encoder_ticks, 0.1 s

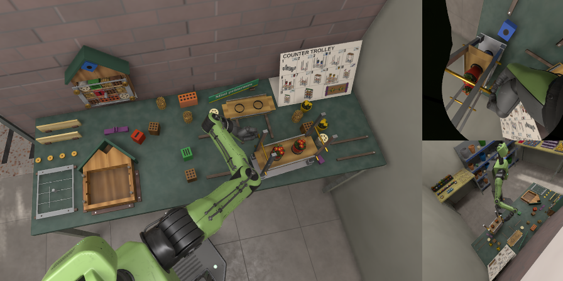R joints -1 53 80 -109 -71, 239 -664 260, -56 -82 11, -9 -7 -99, 0, tips 18 37 106, 19 53 109, 7 45 63, -10 37 59. Torso joints 815. Base. Camera -32 -198 1381, 31 -23 -92, -61 -79 -1
2037,2654,2956,806,1240,0,18,37,106,19,53,109,7,45,63,-10,37,59,815,0,0,2048

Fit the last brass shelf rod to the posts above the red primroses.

2004,2661,2980,797,1265,0,21,57,92,24,33,93,7,45,63,-10,37,59,815,0,0,2048
